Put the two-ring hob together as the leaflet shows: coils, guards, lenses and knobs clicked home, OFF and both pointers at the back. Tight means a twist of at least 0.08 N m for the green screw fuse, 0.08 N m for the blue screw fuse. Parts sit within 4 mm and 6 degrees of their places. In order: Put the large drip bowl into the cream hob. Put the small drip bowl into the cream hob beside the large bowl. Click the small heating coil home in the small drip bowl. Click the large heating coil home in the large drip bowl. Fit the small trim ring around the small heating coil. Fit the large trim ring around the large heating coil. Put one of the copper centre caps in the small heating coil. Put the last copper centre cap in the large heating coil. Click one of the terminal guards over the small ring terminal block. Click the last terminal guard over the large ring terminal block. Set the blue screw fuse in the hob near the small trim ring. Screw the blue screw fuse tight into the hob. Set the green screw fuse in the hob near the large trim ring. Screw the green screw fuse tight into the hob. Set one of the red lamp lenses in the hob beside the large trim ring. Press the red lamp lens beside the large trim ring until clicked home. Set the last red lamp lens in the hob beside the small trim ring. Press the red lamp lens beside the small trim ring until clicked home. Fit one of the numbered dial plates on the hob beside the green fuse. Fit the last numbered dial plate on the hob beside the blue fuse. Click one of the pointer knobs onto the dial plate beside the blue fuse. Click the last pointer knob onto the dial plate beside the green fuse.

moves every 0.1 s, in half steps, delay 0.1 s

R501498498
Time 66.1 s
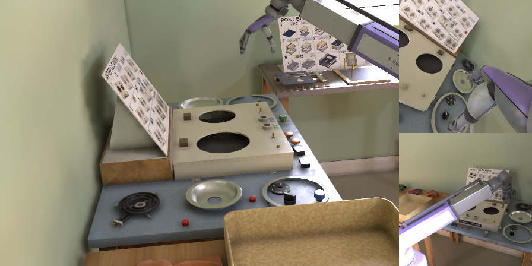C523 R539602678500600500400500508093t515490622i521603619m504605623r487605619l472601598e583561663

R493506500502504504500t500504500i500497501m500496500r500496500l500498501
R480520501505510508500t500507500i500494502m500493500r500493500l500495503
R458546502510520514500t500510500i500491503m500490500r500490500l500493504
R436570504515530521500t500511500i500490503m500489500r500489500l500494503
R417590503516538530500t500511500i500489502m500489500r500489500l501493503
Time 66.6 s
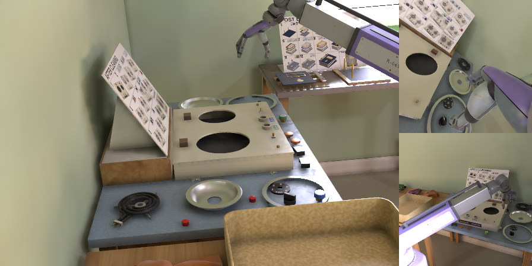C523 R533608679494600505402493518083t515498622i521596621m504597623r488597620l472596601e582566660

R409598505516544534500t500512500i500489501m500488500r500489500l501492503
R409602505515544536500t500510500i500489501m500488500r500489500l501491503
R411604505514542538500t500507500i500490500m500488500r500489500l500491503
R423600505512534534500t500506500i500489500m500489500r500489500l500491502
R439594506507524526500t500505500i500489500m500489500r500489500l500492502
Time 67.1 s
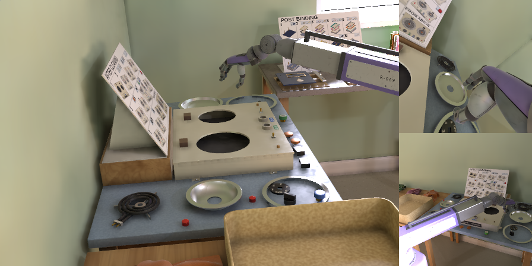C523 R510633681471593522420463548052t515513622i521580623m504579623r488580620l472584606e570596646

R460574507504514517500t500506500i500489500r500489500l500491502
R480548506t500507500i500495500m500495500r500494500l500492501
R492524505t500508500i500496500m500496500r500496500
Rt500508500i500498500l500495500
Rt500504500
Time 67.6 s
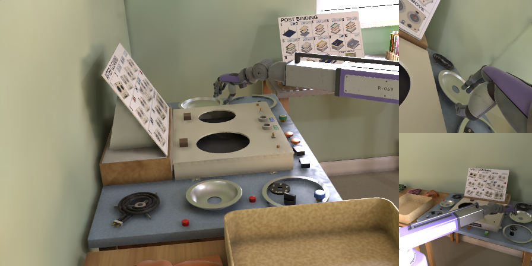C523 R502647682464589527429455554031t515522622i521569623m504569623r488568620l472572608e563615643

hold
Rt501509497i500494499m500497499
Rt500503500i500499500m500499500
Ri500501500
R501496498t499498501m500501500
Rm500501500
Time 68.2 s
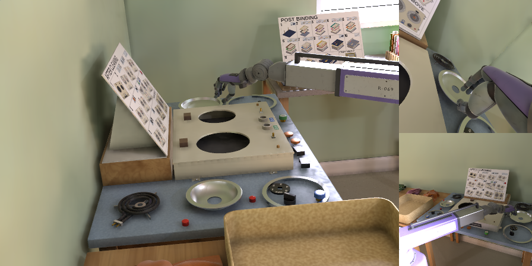C523 R502647682464589527429455554021t516529622i521565623m504566623r488568620l472570608e563615643

hold
hold
R498508503502500501500
R493522507
R490534512
R487538513
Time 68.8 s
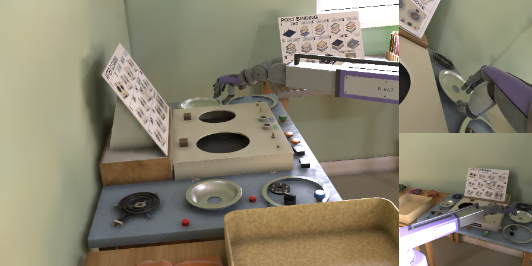C523 R501649683464589528429454553024t515528622i521567623m504567623r488568620l472570608e562617643

R488534511
R490526508
R493518507
R497512505
R499506502
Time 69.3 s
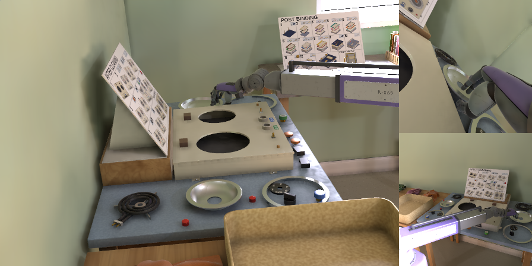C523 R498657686464589528429454553024t515528622i521567623m504567623r488568620l472570608e559624646

hold
R500498500
Rt500502500i500499500m500498500r500497500l500497500
Rt500505500i500495500m500495500r500494500l500494500
Rt500505500r500494500
Rt500505500i500495500m500495500r500494500l500495500
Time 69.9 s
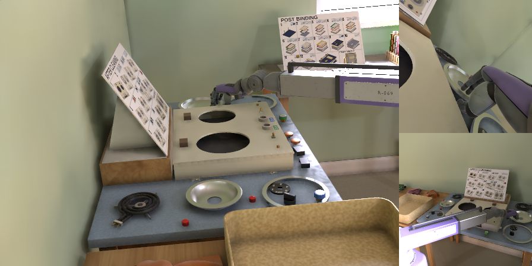C523 R498658686464589528429454553019t515531622i521565623m504564623r488564620l472566608e559624646

Rt500504500i500495499m500495500r500494500l500496500
Rt500504500i500495499m500495500r500494500l500496500
Rt500504500i500496499m500495500r500499499l501496500
Rt500499500i500499500m500495500l501496500
Ri500499500m500495500l500496500
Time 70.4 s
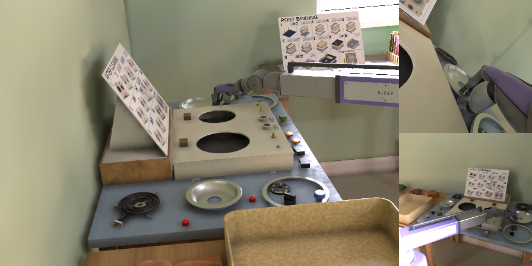C523 R497658686464589528429454553008t515535623i521558622m504557623r487559620l472560608e559624646

Rt501511496m500497499r500498499
Rt504532484i499488496m501493496r500497499l500499500
Rt508546468i499478491m501488492r501494498
Rt508544466i499475488m501484490r501493497
Rt507539471i499474488m501482490r501492497l500499500
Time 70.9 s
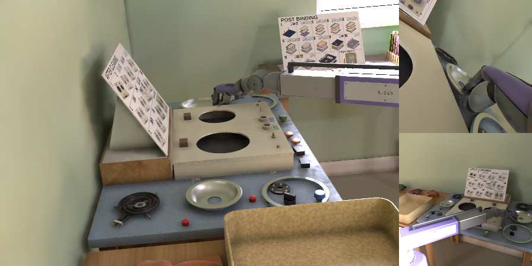C523 R498658686463589528429454553000t516544619i519557621m505556623r488558619l472557607e559624646

Rt506538472i501473487
hold
hold
R502496501
R503490499
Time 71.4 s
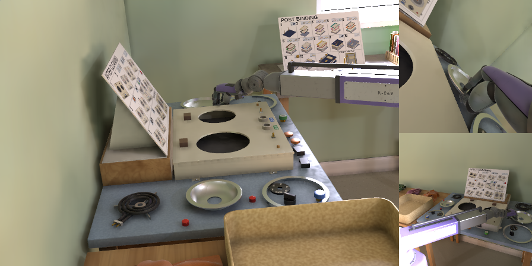C523 R498658686463589528429454553000t517544619i520557621m503555622r488556618l472556607e559625646

R501474498
R503456492
R503436473t505537472r500496499
R505428451502502501500t503533479i500476489m502487493r500498499
R508428424t501528483i500479491m502488494r500499500
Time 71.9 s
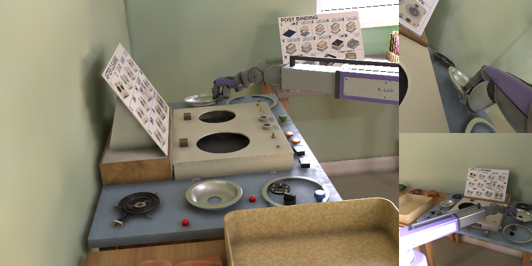C523 R498648683464589528429454553000t517544619i520557621m503554622r488554618l472556607e559618644

R510438407502504501500t502532479i500476489m501486492r501497499
R513448392502506501500t502536475i499474488m499485492
R512460389t503538473i498472487m501484491r501495498
R513470384503504502500r500495498
R511478383503504502500i499472486
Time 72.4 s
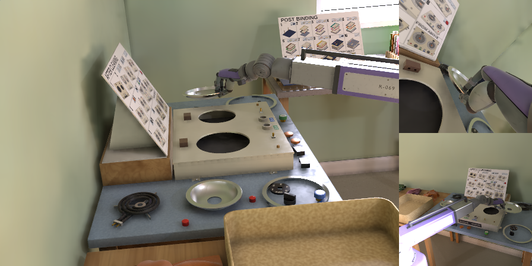C523 R501635658464588530431453555000t517544619i521557622m505554622r488555618l472556607e563607622

R512484382502504501500t502537474
R512488382501504503500
R512490382501504503500
R512494382502504501500
R512496382502506501500
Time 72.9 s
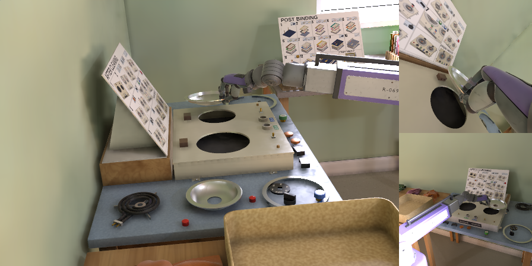C523 R504632631464587533434451557000t517544619i521557621m506554622r488555618l472556607e567605595

R512500382
R514502383502504501500
R514504383502504501500t501536475m499484490r501495498
R513504384502504501500
R512504382502504501500
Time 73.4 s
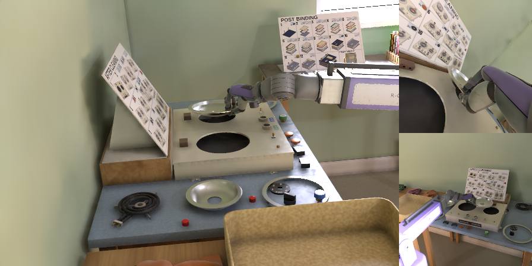C523 R507632601464586536438449559000t517544619i520557621m506554622r488554618l472556607e570606569

R512504382502504501500
R511506383502504501500
R510512399502504501500
R508518422500504500500
R504520453t500536476i499472486
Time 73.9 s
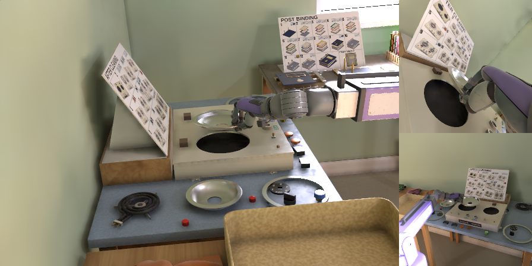C523 R511634571464584540441447561000t517544619i520557621m505554622r488554618l472556607e572608544

R501518479
R502512494
hold
hold
hold
hold
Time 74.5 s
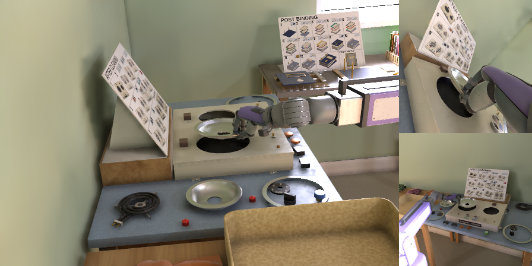C523 R511638566465585539441447561000t517543620i520557621m505554622r488554618l472556607e572611538

hold
R502498504
R501498506502500501500
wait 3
R498506499499500497500
R496514495500500493500
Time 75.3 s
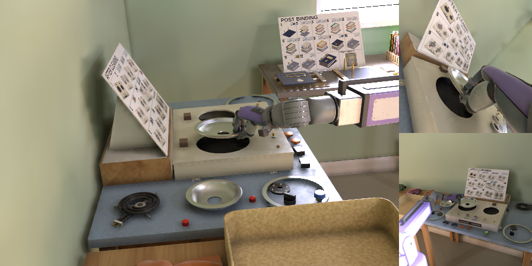C523 R511638566465585540441447561000t517544620i520557621m505554622r488554618l472556607e572611539

R493524493500500488500
R492526495501498487500
R495524497501498491500
R500520500
R502514501
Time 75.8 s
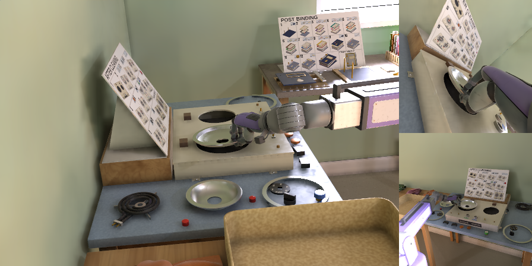C523 R510644565472587540437452560000t517543620i520557621m505554622r488554618l472556607e568614537

R501510503
hold
R502500501t500536476i499471485r500495498
hold
hold
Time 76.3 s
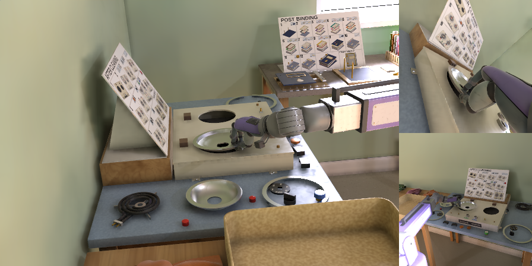C523 R510646565472587540436452560000t517544620i520557621m505554622r488554618l472556607e568616538

R502496501498500499500t500528483i499478490m500488493r501496498
Rt499510496i500492498m500496498r500499499
R503496499t500499500i500501500m501500500r500501500
R503496499m503501500l500501500
R503496499m501501500r500501500l500502500
R504496500t499499500i500500499r500501500
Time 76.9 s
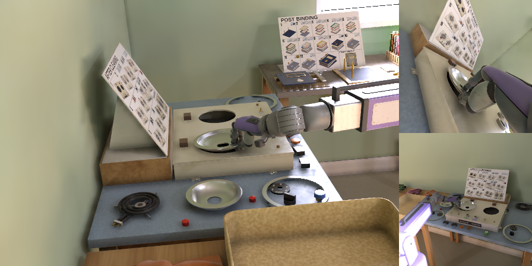C523 R510646564472588539436453561000t518542620i521559622m504555622r488555618l472556607e568615537

R504496500t499497500i500502500m501503500r500503500l500504500
R506496499t498490500i500510500m501508500r500508501l500506500
R504496498t498485501i500515500m500510500r500510501l500509500
R504496498t497484502i500511500
R504492498t498485502i500504500r500505500l501504500
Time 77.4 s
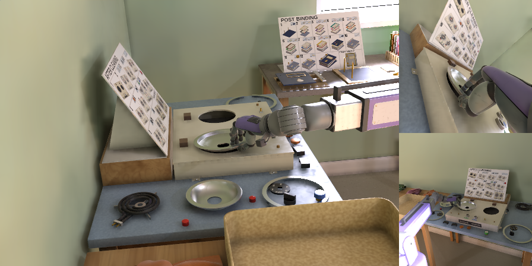C523 R511645564472588539436453561014t516536619i520567623m505562622r488562619l472562608e569615537

R507486497t498486503m500502501r500502500l501503500
R508468495t498488503i500498501l500503500
R510452495i501498500
R509446494t500503501i501497500
R508452495t501507500i500497500
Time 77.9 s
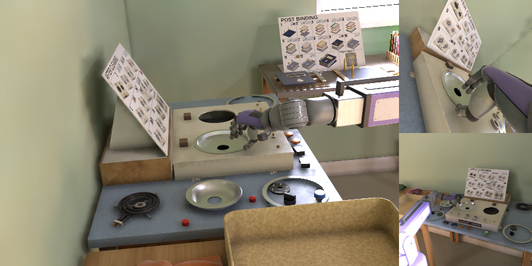C523 R512641563472588539436453561034t514520622i520571623m504567623r488567619l473568608e570610536

R506470499t501508499i500497500
Rt501505499
R502498501i500499500
hold
hold
R502500494497490498500
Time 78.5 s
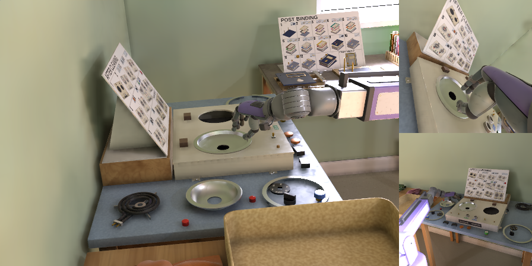C523 R513633562472588539436453561025t515527622i521567623m504567623r488567619l472569608e571605535

R501502484494476494500
R501508469490456489500
R502514456488438485500
R502516446487424487500
R501516443487418491500
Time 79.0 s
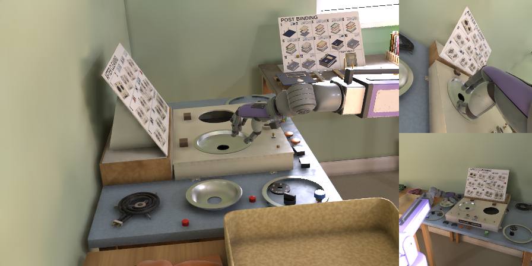C523 R513635555470592527419461544024t515528622i521567623m504567623r488567619l472569608e576603540

R498514441487416499500
R496516440486416503500
R499516442487416508500
R503518444489420514500
R500522452489432517500
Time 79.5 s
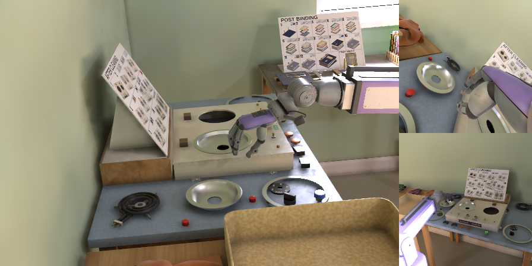C523 R512640539465594494408465482024t515528622i521567623m504567623r488567619l472569608e579606554

R493526462492450516500
R490526475493470510500
R492520487497486505500
R496510495
R500504500
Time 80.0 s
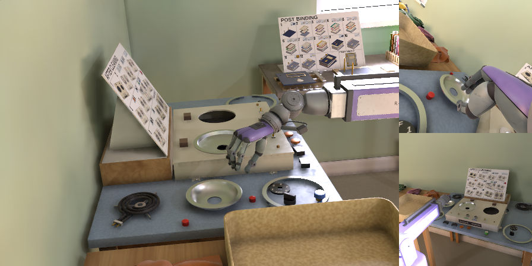C523 R511646529461589476425454452024t515528622i521567623m504567623r488567619l472569608e574615560

R502500501
hold
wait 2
R497510498
R489522495
R484532492499500497500
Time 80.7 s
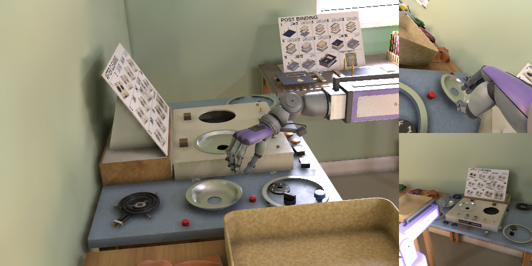C523 R510647529461589475425454452024t515528622i521567623m504567623r488567619l472569608e573616560

R482536491
R484534492
R487526494
R493520496
R497512498
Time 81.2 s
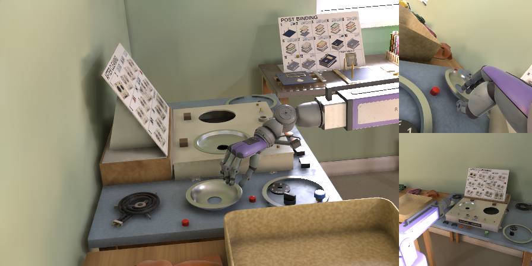C523 R506656526463589475425455452024t515528622i521567623m504567623r488567619l472569608e569622558

R498506499
hold
hold
Rt500501500i500498500m500497500l500505500
Rt500505500i500495499m500494499r500496500l500501500
Ri500494499
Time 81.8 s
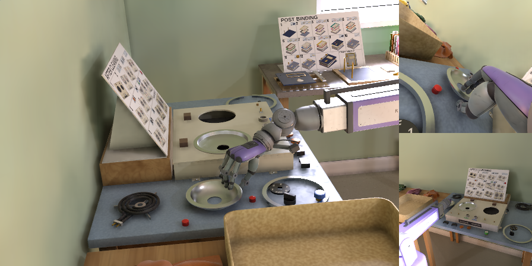C523 R505658526463589475425455452024t515528622i521567623m504567623r488567619l472570608e568624557

Rt500505500m500494500
Rt500504500r500496500
Rt500504500m500496500r500496500
Rt500504500m500495500l500505500
Rt500504500m500495500r500502500
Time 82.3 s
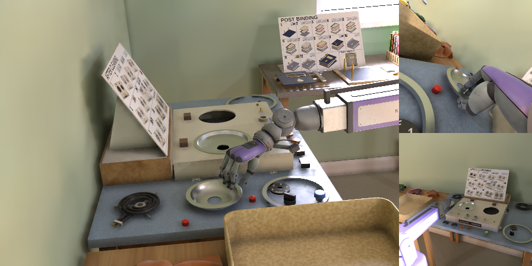C523 R505658526463589475425455452010t515534622i521561622m504559623r488562619l472570608e568624557

Rt500499500m500495500
Rm500500499r500502500
hold
Rt501511496m500496498
Rt504531485i499489497m500489496r500497499l500499500
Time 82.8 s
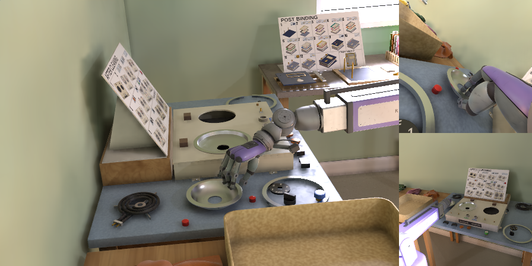C523 R505658526462589475425455452010t515534622i521561622m504556623r488563619l472575608e568624557

Rt507544470i499478491m501484492r500494498l500498500
Rt507540470i499476490m501481490r501493498l500497500
Rt507536472i500477489m503479488l500496500
R501500503500500500500t507535473i500477489l500495500
Rm502479488
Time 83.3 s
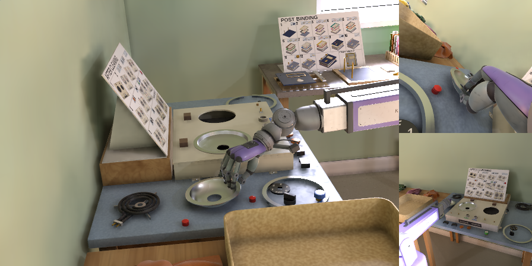C523 R505658526462589475425455452000t517545618i520558621m503555623r488559618l472571608e568624557

Rt505535474l500496500
Rl500496500
R502500501
hold
R502498501m501478487l501497500
R502494501
R501482503t504534475r500496499
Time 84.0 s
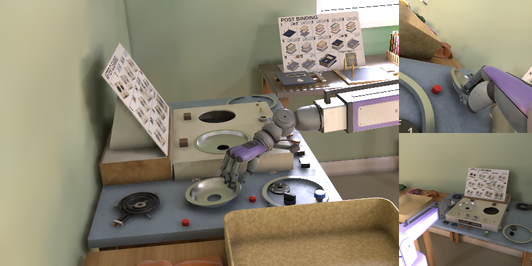C523 R505658526462589475425454452000t517545619i520558621m504555623r488559618l472565608e568624557

R501464506m501478487l500498500
R501444517501504498500
R503428535501508498500i500476489l500498500
R504422560501514498500
R505426580501518498500t503533476l500497500
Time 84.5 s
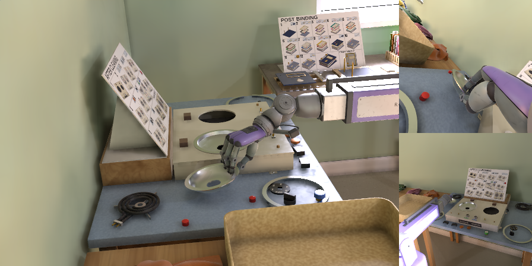C523 R506646531462590477423456454000t517545618i520558621m504554623r488557618l473561608e569616559

R507436595501522498500
R506448604502524501500
R508462610502528501500t502533477l500496499
R507474614502528501500
R509484615502528501500
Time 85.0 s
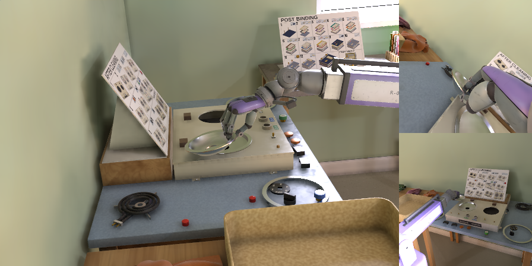C523 R507633556459590486415457470000t517545619i520558621m504554623r488557618l473557607e574603572

R508492617503528502500m501479487l500502500
R509496615503528502500
R508498617503530502500t501532478r500497499l500503501
R508500620502530504500
R509502618502528504500
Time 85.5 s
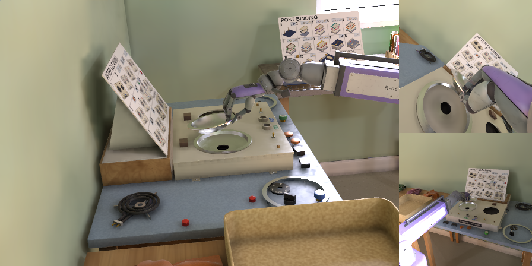C523 R508631585456590498411456491000t517545619i520558621m504554623r488557618l473558607e578602586

R509506615502528504500m501478486l500498500
R508508617501528506500t500532479l500496499
R508508617503528507500
R509508618503528507500
R508514605503526507500l500502500
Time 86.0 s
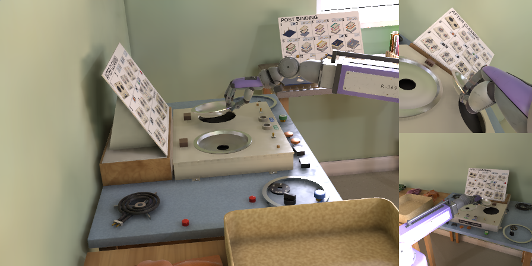C523 R509632615453588509413452512000t517545619i520558621m504553622r488556618l473555607e581604601

R506520590501522506500
R504522564501516506500
R503522535501510503500i500475489l500502500
R503516514
hold
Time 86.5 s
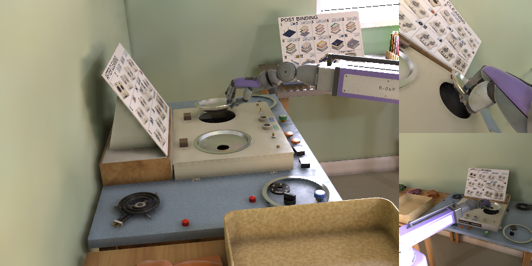C523 R510637632452586516417449524000t517545619i520558621m504553622r488556618l473557607e581610611

R502502501502500501500i500475488m501478485l500503501
hold
hold
Rt500533478i499476488l500497500
hold
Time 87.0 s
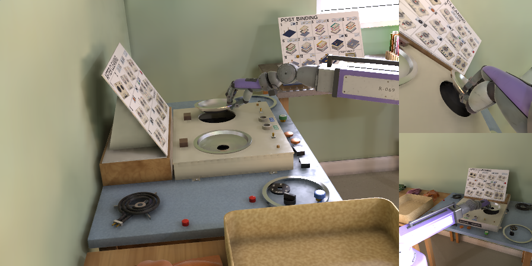C523 R510638633451586516417449524000t517544619i520557621m504553622r488556618l472561608e581611611

R501498498i499476489l501496499
R499498497i498477489r500497499l501497499
hold
Ri499476489l500501500
hold
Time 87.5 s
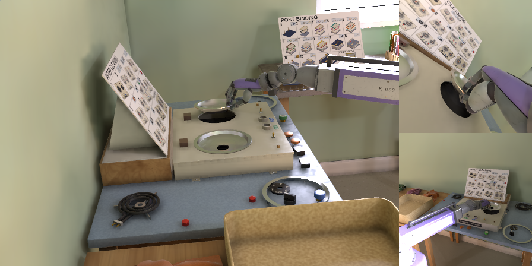C523 R510638632451586516417449524000t517544619i522558621m505553622r488556618l473556607e581611611

Rl500503501
R503500499i500475488m501477485r500497499
R503506499503500495500
R501514498507500490500l500497500
R499522497506498487500
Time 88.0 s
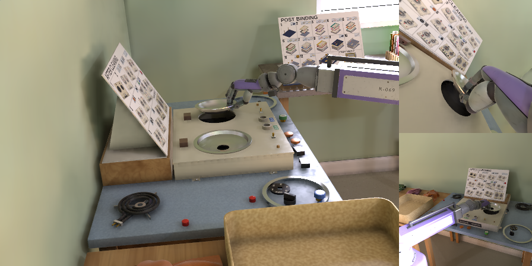C523 R510639632452586517417450524000t517544619i520558621m504553622r488555618l473559608e581611610

R502526497506498487500
R504524498
R503518499502500497500i500475488m501477484l500498500
R500512500
R500508500
